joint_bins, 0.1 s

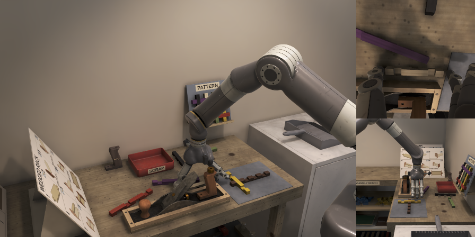R joints -15 50 -16 89 3 51 90, 670 36 25, 0 -1 -100, -35 -94 1, 152, tips 0 -93 176, 30 125 157, 0 90 178, -30 122 159. Torso joints 819. Base. Camera -20 894 793, 62 -67 -41, -73 -68 1

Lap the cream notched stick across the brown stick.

128 128 128 128 128 128 128 247 128 134 128 128 128 128 128 121 127 128 128 128 128 128 128 128
